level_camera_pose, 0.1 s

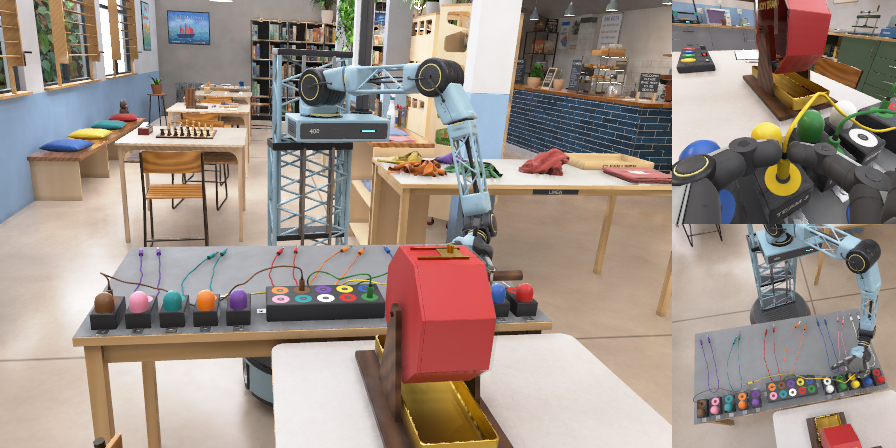R 349 535 1245, -36 25 -90, -93 0 38, 4, tips 0 -14 158, 30 125 157, 0 13 160, -30 121 161. Base. Camera 614, 1 31 95, 100 -4 0
R587634561464525410407500538004t500500500i500500500m500500500r500500500 B500500500

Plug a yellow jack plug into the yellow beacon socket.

R587635561464525410407499538000t500506495i500498502m500487493r500502498
